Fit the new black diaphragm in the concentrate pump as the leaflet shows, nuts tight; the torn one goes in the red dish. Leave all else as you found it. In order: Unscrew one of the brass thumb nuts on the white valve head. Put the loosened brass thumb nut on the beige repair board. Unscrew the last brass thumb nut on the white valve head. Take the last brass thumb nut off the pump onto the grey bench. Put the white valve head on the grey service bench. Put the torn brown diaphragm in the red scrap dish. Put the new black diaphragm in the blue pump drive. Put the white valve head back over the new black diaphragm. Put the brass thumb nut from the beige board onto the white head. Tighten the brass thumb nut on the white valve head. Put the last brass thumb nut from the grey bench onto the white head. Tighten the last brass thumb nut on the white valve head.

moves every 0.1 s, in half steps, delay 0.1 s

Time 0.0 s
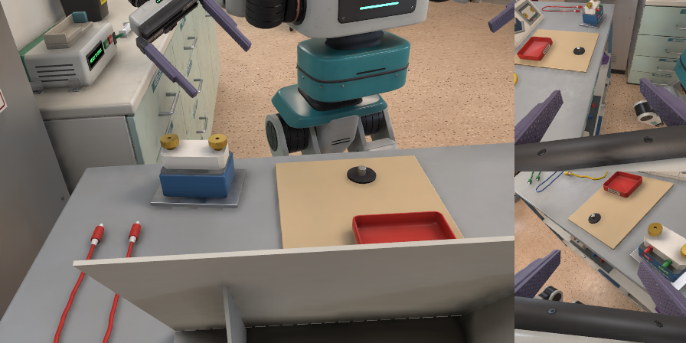C534 R478576444566565462429538441128e429544544 L612572449419556481472491596128e683575523

hold
R499498491503506505500
R495494477505516510500
R490492465508526515500
R489492458511532518500e509454480
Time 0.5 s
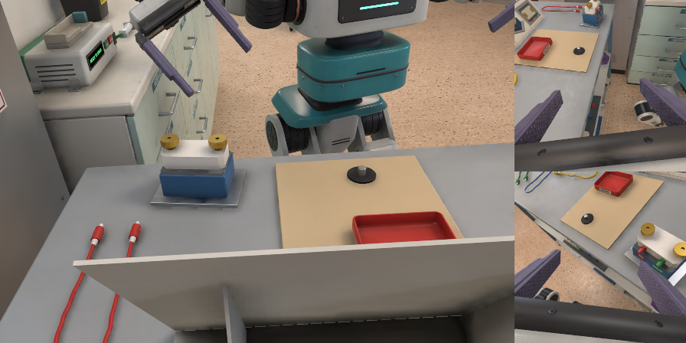C534 R477576440559569459422536448128e430541543 L612572449419556481472491596128e683575523

R487490456510536520500e504466470
R485488455508538520500e503470465
R485486455506538519500e504468461
R486484453504538520500e512456458
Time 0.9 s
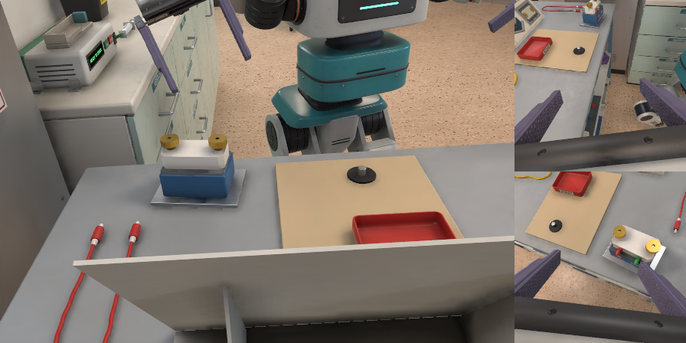C534 R474573431535580451407525475128e431532536 L612572449419556481472491596128e683575523

R485484455502540520500e517454455
R485486455503540518500e514460450
R485486455501538517500e514464444
R485484457498538518500e518466441
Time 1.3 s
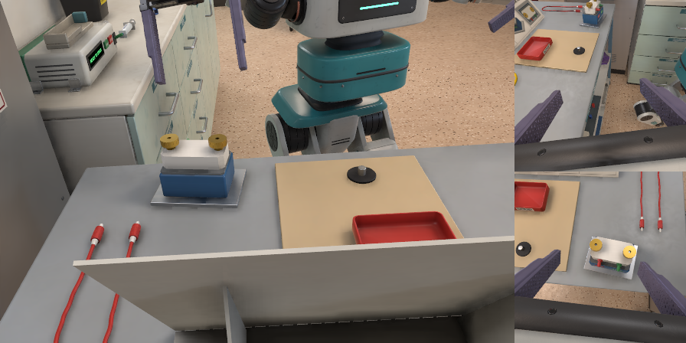C534 R471570420507585448401511505128e435522525 L612572449419556481472491596128e683575523

R487484464497534516500e518472447
R490488472496526511500e521474461
R494494481496516507500e517480480
R498496493
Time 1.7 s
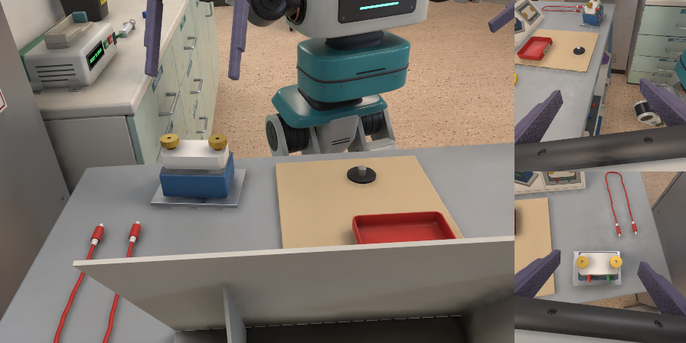C534 R468567413485583447404500527128e439515514 L612572449419556481472491596128e683575523

hold
hold
R500502500501502498460
R503508497502518486460e497506482
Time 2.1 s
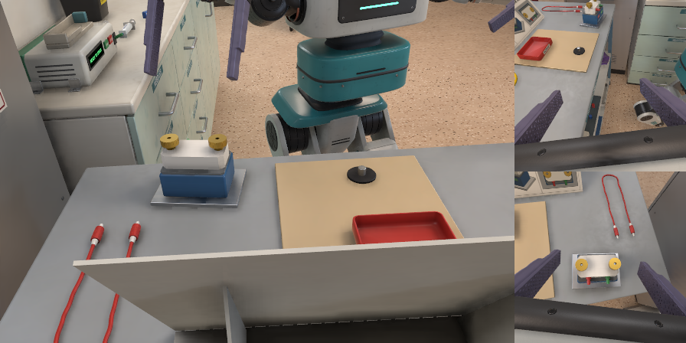C534 R468567413484583446404500529128e440514513 L612572449419556481472491596128e683575523

R506514496504538474460e496510467
R508522494508554465500
R511524493509564461500
R511522493511570461460
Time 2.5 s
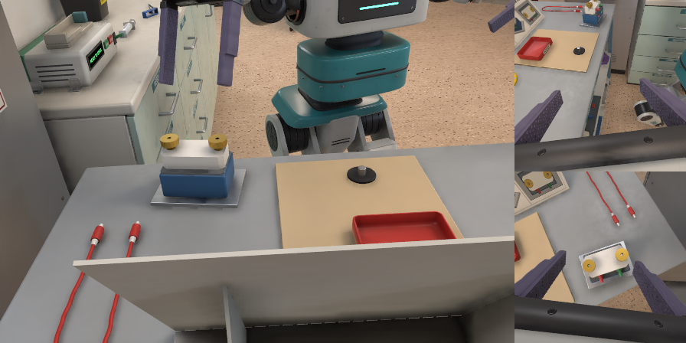C534 R470570411487588455421518558100e440514508 L612572449419556481472491596128e683575523

R513522494512570464463e518490459
R511524493511572468500e511500455
R511526493512574470500e518496459
R511524493513574473500e516500457
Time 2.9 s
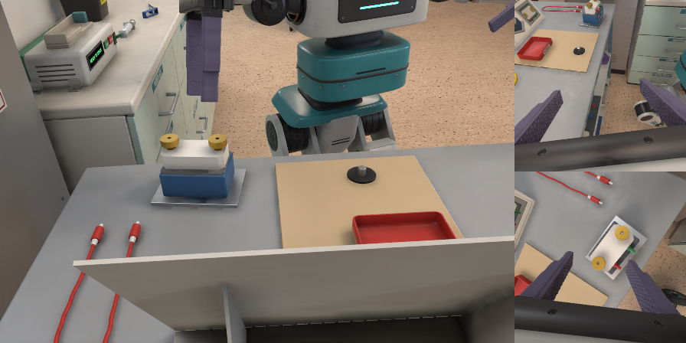C534 R472576410490595470470526592077e445511499 L612572449419556481472491596128e683575523

R513522494513574475500e516502457
R511522493514576477500e524496459
R511522493515576482500e521504456
R513522494516576484500e521506454
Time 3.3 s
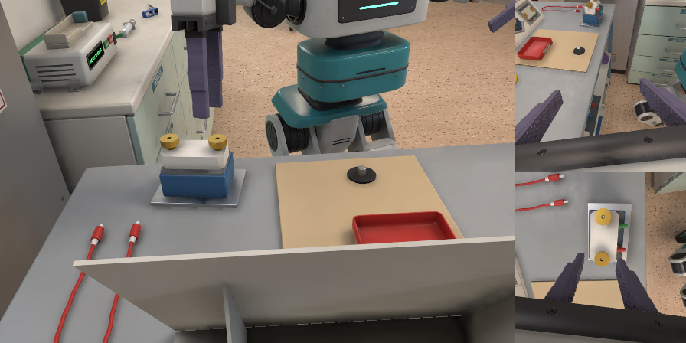C534 R475581408495599485531515594052e450510489 L612572449419556481472491596128e683575523

R510522495517574487500e528500459
R508516494513560492500
R506512496510544495500
R503504497505524497500
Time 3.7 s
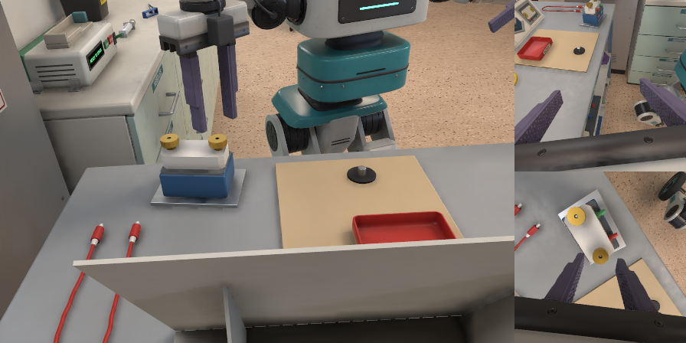C534 R477585407499600498573502568052e455511481 L612572449419556481472491596128e683575523

hold
R500500500
hold
R500504500500500500490
R499520502500506500500
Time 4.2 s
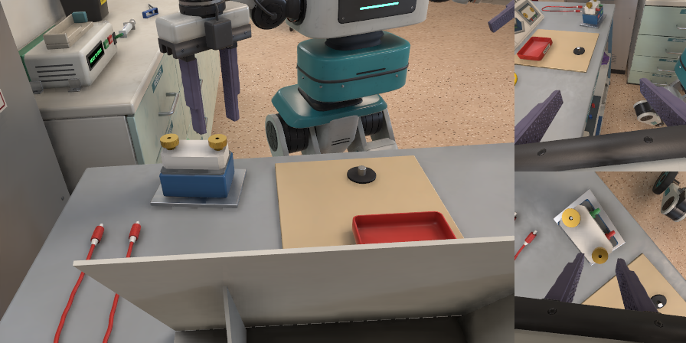C534 R477585407500600500578500563052e457511479 L612572449419556481472491596128e683575523

R497538501500512500500
R497542501
R499536502500502500500
R500520500
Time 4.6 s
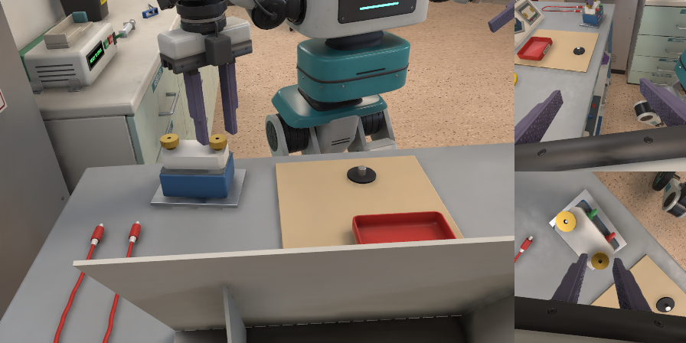C534 R477592407500600500581500559042e456512478 L612572449419556481472491596128e683575523

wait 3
R500500500500500500460
R500500500500500500460
R500500500500500500460
hold
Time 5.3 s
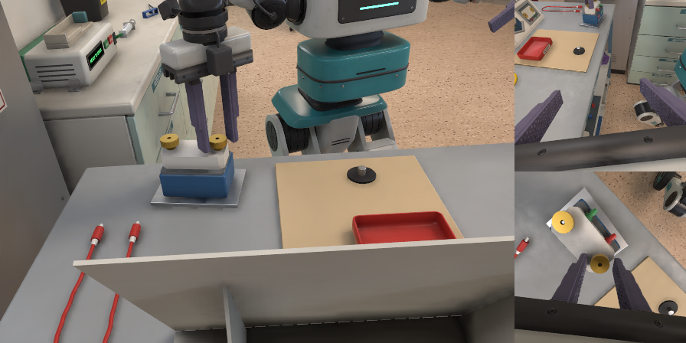C534 R477594407500600500581500558042e456512478 L612572449419556481472491596128e683575523

hold
R500500500500500500471
hold
hold
R500500500500476500500
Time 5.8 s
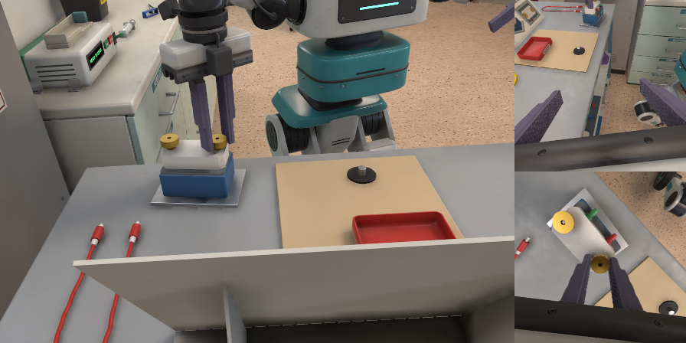C534 R477594407500600500581500558029e456512478 L612572449419556481472491596128e683575523

R500500500500434500500
R500500500500404500500
R500500500500394500500e470532494
R500500500500394500500
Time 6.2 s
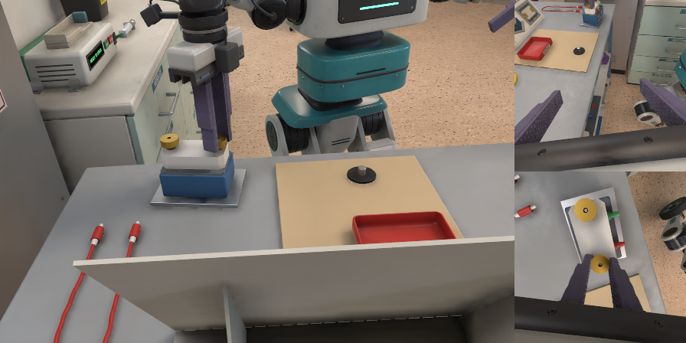C534 R477594407500600500539500592029e453515477 L612572449419556481472491596128e683575523

R500500500501394498500
R500500500500394500500
R500500500500394500500
R500500500500394500500
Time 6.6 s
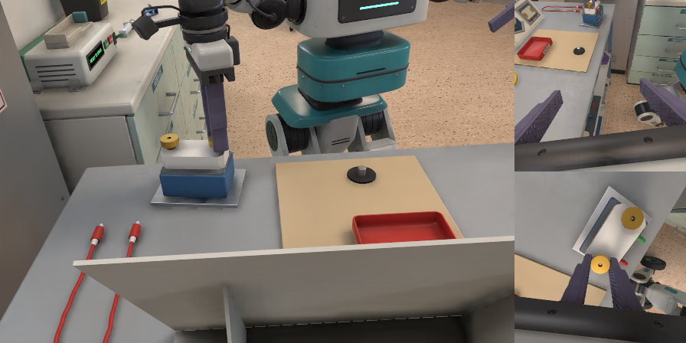C534 R477594407500600500460500592029e448521476 L612572449419556481472491596128e683575523

R500500500500394500500
R500500500500394500500e488524492
R501500498500394500500
R501500498500394500500
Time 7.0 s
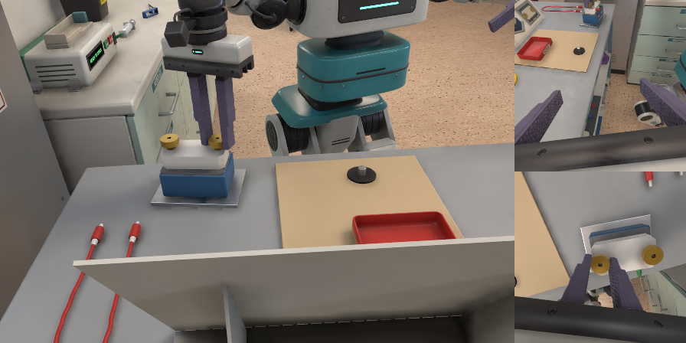C534 R477594407500600500406500533029e445526475 L612572449419556481472491596128e683575523

R501500498500394500500
R501500498500394500500
R501500498500394500500e494518494
R501500498500394500500
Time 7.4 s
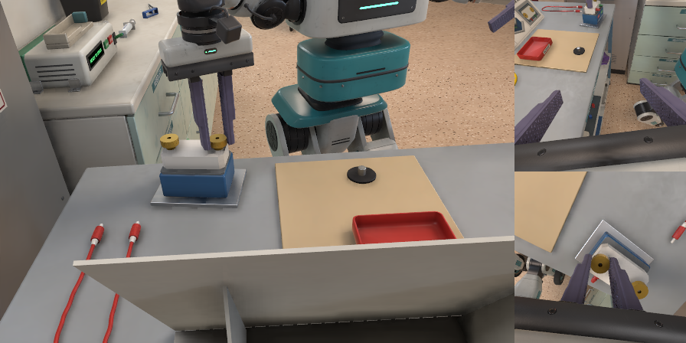C534 R477594407500600500411500454029e443529475 L612572449419556481472491596128e683575523

R501500498500394500500
R501500498500394500500
R501500498500394500500
R503500499500394500500
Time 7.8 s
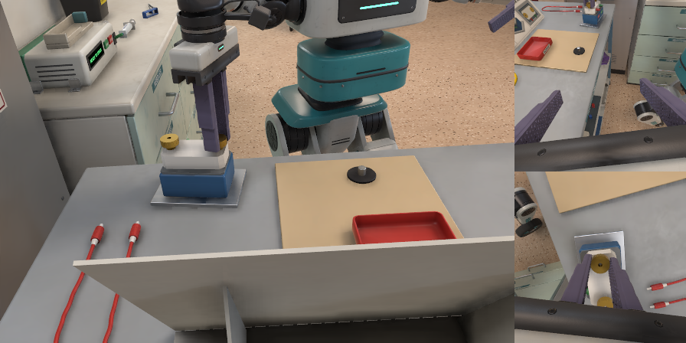C534 R477594407500600500473500404029e442532474 L612572449419556481472491596128e683575523

R503500499500394500500e497512495
R502500501500394500500
R502500501500394500500
R502500501500394500500
